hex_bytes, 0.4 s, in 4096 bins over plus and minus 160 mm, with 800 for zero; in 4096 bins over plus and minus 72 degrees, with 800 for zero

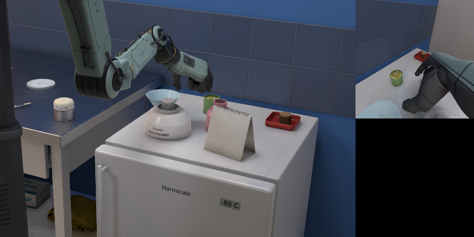R 69 607 1790, 3 85 52, 100 0 -6, 52, tips 20 7 149, 19 105 150, 8 52 89, -13 49 79. Base. Camera 731, 1 37 93, 100 -3 0

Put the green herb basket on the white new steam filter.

9D0A32AA37E88198298CF7FE816800800800800800800800800800800800800800
